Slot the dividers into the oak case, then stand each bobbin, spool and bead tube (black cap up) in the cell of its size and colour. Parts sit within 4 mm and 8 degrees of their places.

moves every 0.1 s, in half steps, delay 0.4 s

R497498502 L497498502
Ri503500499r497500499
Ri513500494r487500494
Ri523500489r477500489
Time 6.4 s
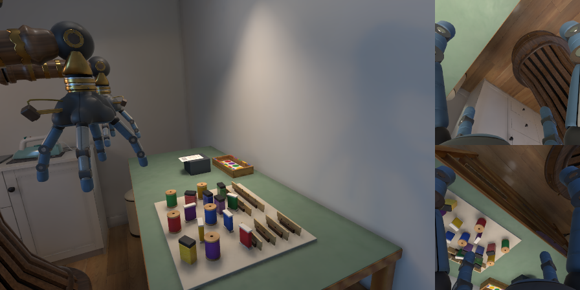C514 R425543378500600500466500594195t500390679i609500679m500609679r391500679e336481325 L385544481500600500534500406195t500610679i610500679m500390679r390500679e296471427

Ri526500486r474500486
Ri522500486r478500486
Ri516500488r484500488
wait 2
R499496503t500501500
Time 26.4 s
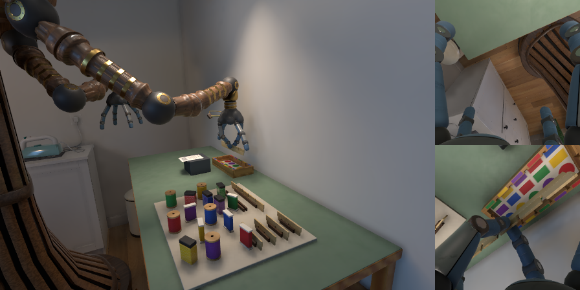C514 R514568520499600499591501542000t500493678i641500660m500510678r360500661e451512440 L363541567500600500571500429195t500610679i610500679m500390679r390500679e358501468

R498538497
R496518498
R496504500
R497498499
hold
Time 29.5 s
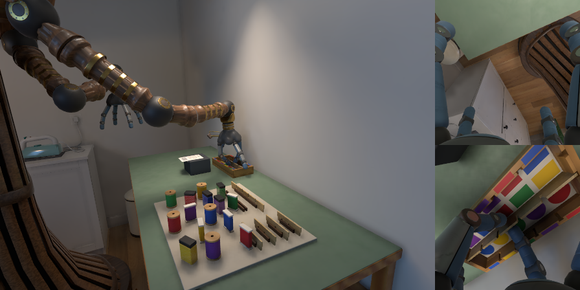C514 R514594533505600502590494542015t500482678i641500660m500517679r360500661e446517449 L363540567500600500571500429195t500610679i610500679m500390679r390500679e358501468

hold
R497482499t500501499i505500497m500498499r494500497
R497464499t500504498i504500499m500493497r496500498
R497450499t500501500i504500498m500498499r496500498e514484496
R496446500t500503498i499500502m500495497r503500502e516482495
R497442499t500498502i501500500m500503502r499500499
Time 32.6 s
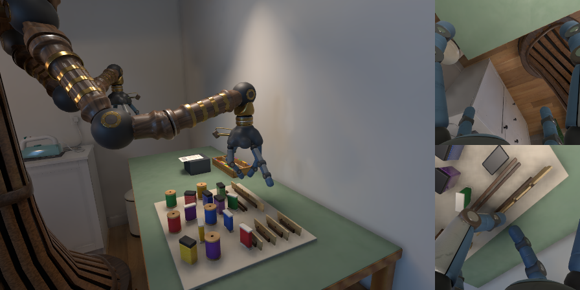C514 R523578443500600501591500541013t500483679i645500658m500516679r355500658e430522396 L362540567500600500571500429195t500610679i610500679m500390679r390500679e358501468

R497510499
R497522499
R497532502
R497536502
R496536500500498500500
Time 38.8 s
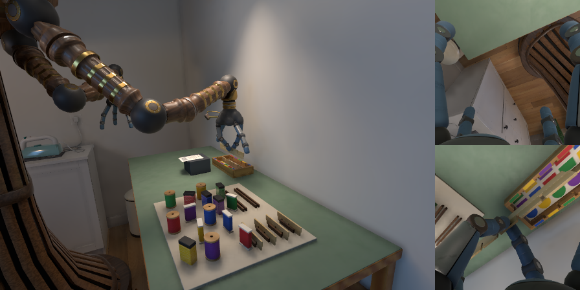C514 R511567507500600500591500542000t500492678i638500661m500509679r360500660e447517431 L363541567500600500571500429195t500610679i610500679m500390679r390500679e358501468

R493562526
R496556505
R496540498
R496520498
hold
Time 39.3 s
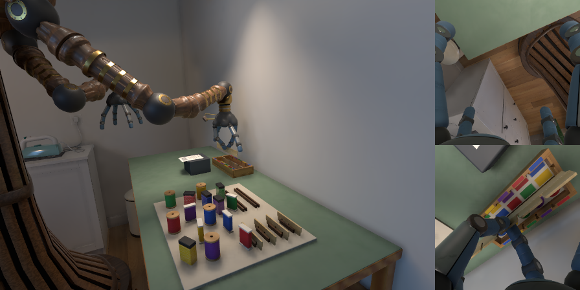C514 R508575530499600499590501543000t500492678i638500661m500509679r360500660e448515445 L362541567500600500571500429195t500610679i610500679m500390679r390500679e358501468

hold
hold
R497502499500500496500
R494510499499500491500
R494514499498500489500
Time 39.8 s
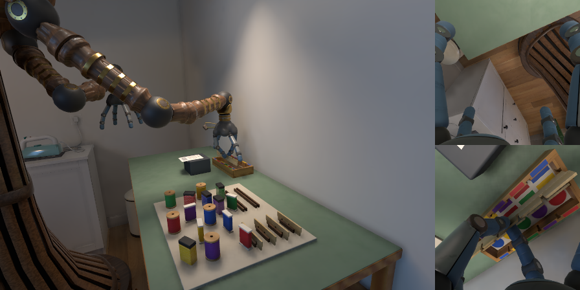C514 R508583530500600500590500543000t500492678i638500661m500509679r360500660e446517445 L362540567500600500571500429195t500610679i610500679m500390679r390500679e358501468

R494516499498500489500
R494518499499500491500
R496516500498500494500
R498512501
R497512502
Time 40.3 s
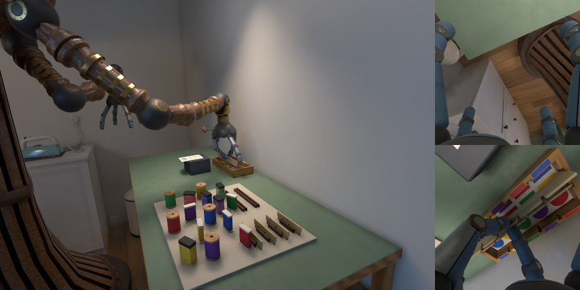C514 R507585530505600499590496543000t500492678i638500661m500509679r360500660e444519444 L362541567500600500571500429195t500610679i610500679m500390679r390500679e358501468

R495508503
R495502503
R497500499506502501500e504496495
R498502497509502503500e501500490
R498502497507500503500
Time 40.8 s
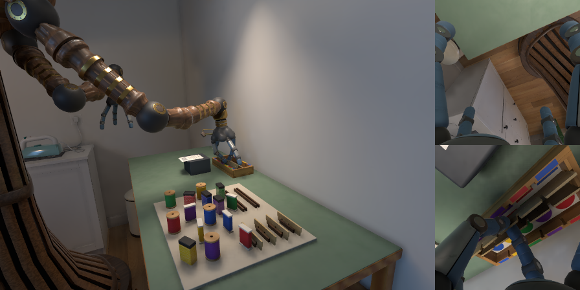C514 R507590530509600498590492543000t500492678i638500661m500509679r360500660e442521444 L363541567500600500571500429195t500610679i610500679m500390679r390500679e358501468

hold
hold
Rt500502498m500485490
Rt500490502m500507501
Rt500488502
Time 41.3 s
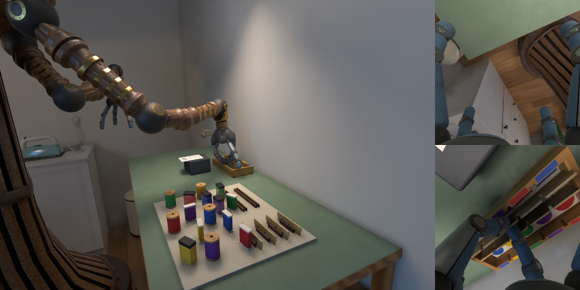C514 R507592530507600503590492542000t500492677i638500661m500509679r360500660e442521442 L362540567500600500571500429195t500610679i610500679m500390679r390500679e358501468

Rt500487502
Rt500489504i502500499m500507501
Rt500493505m500504500
Rt500501503m500506500
Rt500508501m500507502
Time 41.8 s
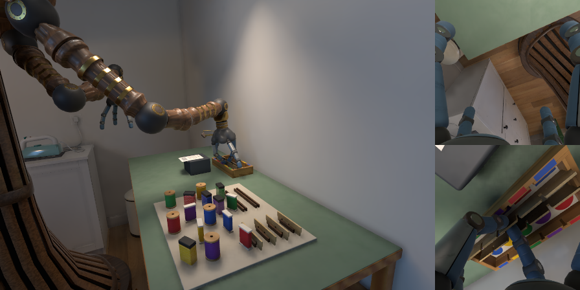C514 R507591530508600503590492542004t500488677i638500661m500512679r360500660e442521442 L363541567500600500571500429195t500610679i610500679m500390679r390500679e358501468

Rt500508500m500507503
Rt500510498
R500500500t500509496m500501502
Rt500505495m500496501
Rt500493500m500493499
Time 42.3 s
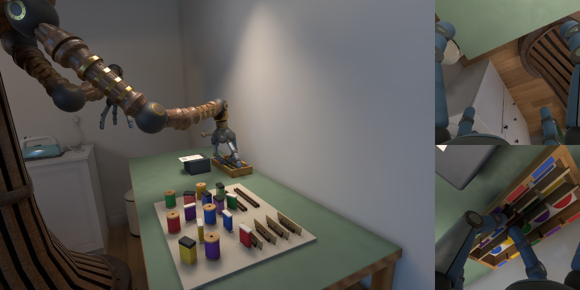C514 R507591530507600503590492542010t500488680i641500660m500517678r360500660e442521442 L362540567500600500571500429195t500610679i610500679m500390679r390500679e358501468

Rm500498498
Rt500491500m500503499
Rt500490501
Rt500488502m500504500
Rt500488505
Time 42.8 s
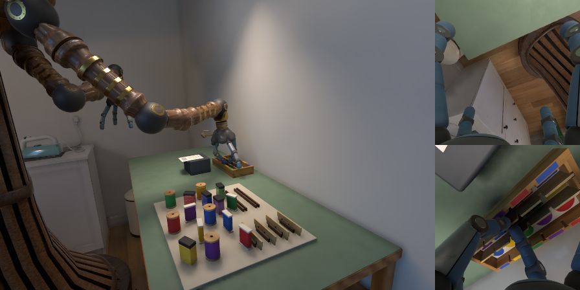C514 R507592530507600503590492542004t500493677i641500660m500517681r360500660e442521442 L363541567500600500571500429195t500610679i610500679m500390679r390500679e358501468

Rt500491507m500504500
Rt500502504m500507502
Rt500508501m500509503
Rt500508500m500508504
Rt500507499m500507504
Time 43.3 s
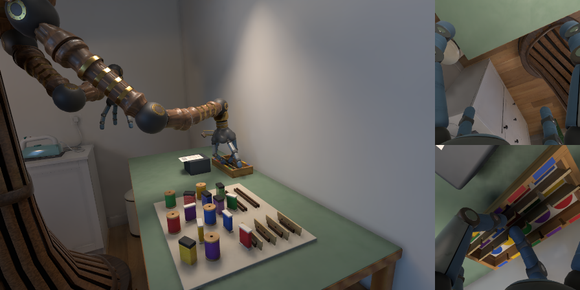C514 R508591530508600503590492542014t500484676i641500660m500517678r360500660e442521442 L362540567500600500571500429195t500610679i610500679m500390679r390500679e358501468

Rt500502499m500504503
Rt500497499m499501502
Rt500491500m499499501
Rt500491500m499498501
Rt500491500m500503500
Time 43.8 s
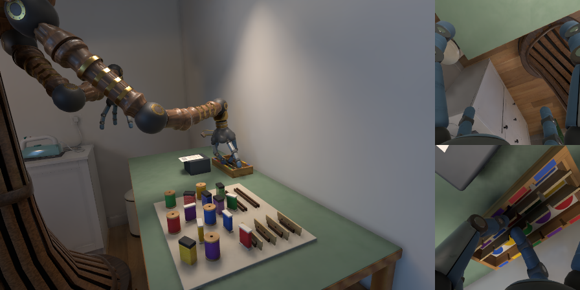C514 R507591530508600503590492542010t500491679i641500660m500521679r360500660e442521442 L362540567500600500571500429195t500610679i610500679m500390679r390500679e358501468

Rt500490500m500507500
Rt500489501m501507500
Rt500487503m501507500
Rt500488507m501509502
Rt500494507m501511504
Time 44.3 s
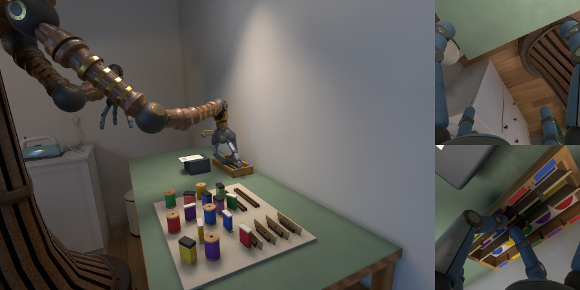C514 R507591530508600503590492542012t500486676i641500660m500518679r360500660e442521442 L363541567500600500571500429195t500610679i610500679m500390679r390500679e358501468

Rt500504503m501511505
Rt500508501m500506503
Rt500508501m500501502
Rt500502501m499496501
Rt500496501m498493500
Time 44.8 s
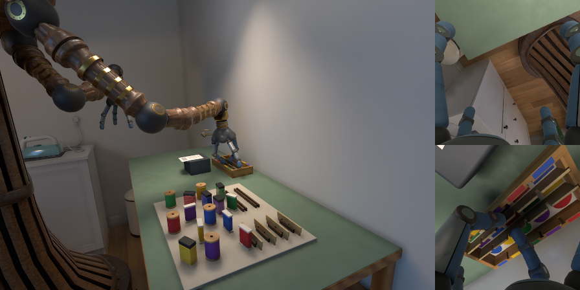C514 R507590530508600503590492542021t500483677i641500660m501524678r360500660e442521442 L362540567500600500571500429195t500610679i610500679m500390679r390500679e358501468

Rt500491500m498493500
Rt500491500m499498501
R497494499t500490500m500504502
R494480499t500488501m501510503
R494464499t500489503m502507501
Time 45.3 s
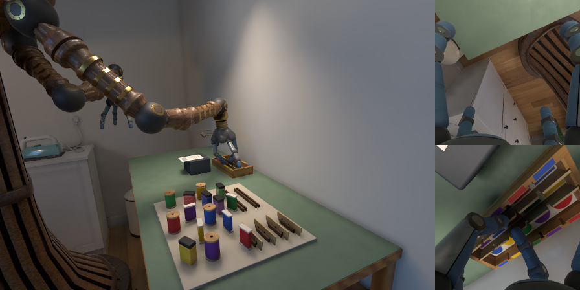C514 R507591530508600503590492542011t500488678i641500660m500520678r360500660e442521442 L362541567500600500571500429195t500610679i610500679m500390679r390500679e358501468

R497450499t500496503m501506500
R498442501t500504502m500501499
R498440501m500499499
R501442490t500505500
R510454460m500498500e513488472
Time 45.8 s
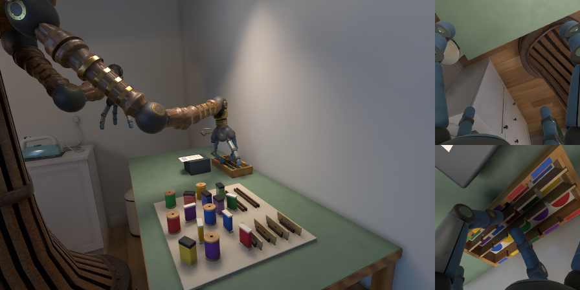C514 R507588530508600503590492542028t500475677i640500660m500523680r360500660e442521442 L362540567500600500571500429195t500610679i610500679m500390679r390500679e358501468

R518468429e507496452
R524482411e499504446
R522492412e492506451
R519496433
R511496457
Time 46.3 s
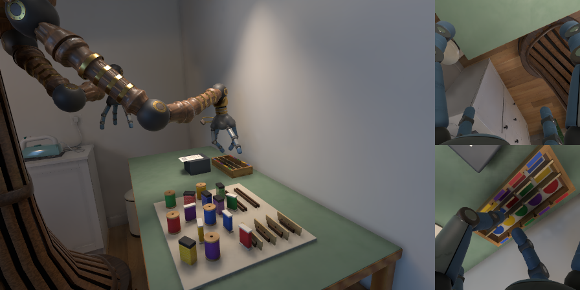C514 R509572524508600503590492542023t500480679i641500660m500523679r360500660e445519435 L362541567500600500571500429195t500610679i610500679m500390679r390500679e358501468

R503496482
R500498496
R497498499
hold
hold
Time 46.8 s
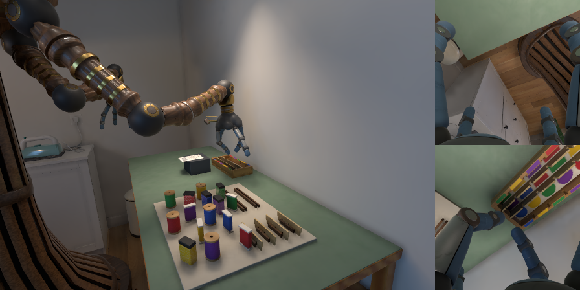C514 R514571507508600503590492542022t500480679i640500660m500522679r360500660e443520426 L362540567500600500571500429195t500610679i610500679m500390679r390500679e358501468

Rt500497500m500503500
Rt500490500i495500504m500507500r506500505
Ri486500509m500507500r513500509
Ri485500510r515500510
Ri485500509r515500509
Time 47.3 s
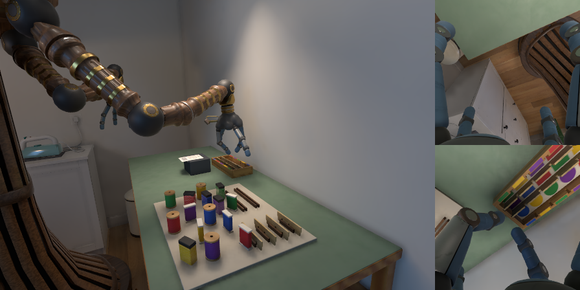C514 R514571506507600503590492542022t500480679i640500660m500522679r360500660e443520426 L363540567500600500571500429195t500610679i610500679m500390679r390500679e358501468

Ri484500508r516500508
Ri484500507r516500507
Ri484500507r516500507
Ri484500506r517500506
Ri483500505r517500505
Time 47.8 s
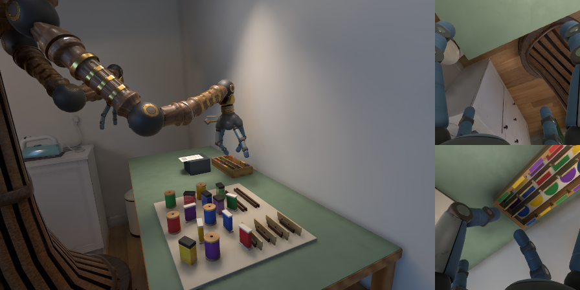C514 R514571506507600503590492542039t500471679i626500670m500529679r374500670e443520426 L363541567500600500571500429195t500610679i610500679m500390679r390500679e358501468

Ri483500504r517500504
Ri483500504r517500503
Ri483500503r517500503
R499498498i483500502r517500502
R502498484i483500501r513500501
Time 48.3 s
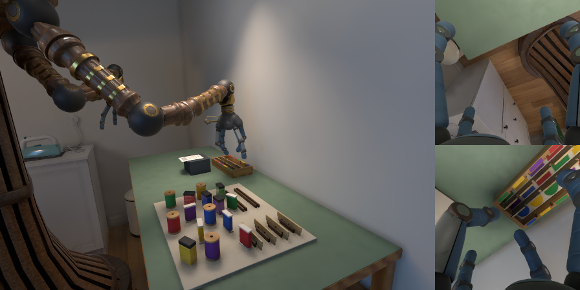C514 R514571506507600503590492542039t500471679i600500680m500529679r401500681e443520426 L362541567500600500571500429195t500610679i610500679m500390679r390500679e358501468

R508500464i483500500r509500500
R515502438499500503500i483500500r506500499
R522502417i483500499r505500499
R526504404i483500498r505500499e492496451
R526504400498500501500i484500497r505500498e494494449
